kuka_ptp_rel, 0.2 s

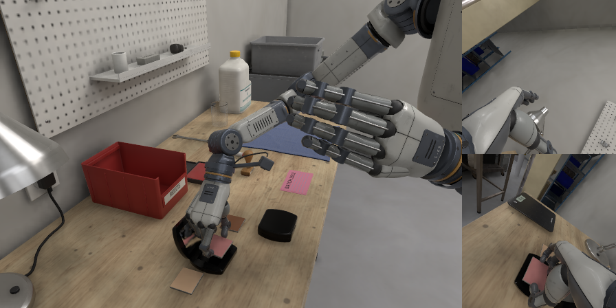R joints 32 31 -39 65 67 -49 -35, 504 -169 35, -5 4 -100, 75 66 -1, 30, tips 16 16 113, 16 77 114, 6 45 63, -10 43 56, -22 42 51. L joints -5 15 -16 128 -27 -9 113, 453 54 411, 58 -80 13, -70 -58 -42, 96, tips 15 12 123, 21 -106 124, 4 -106 125, -13 -107 122, -28 -104 102. Torso joints 784. Camera 679 344 528, -34 -82 -45, -92 39 -2

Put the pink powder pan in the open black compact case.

R: PTP_REL {A1 0.48, A2 -0.75, A3 -0.04, A4 -1.78, A5 0.44, A6 0.34, A7 -1.24}
R: GRIP(14.8)
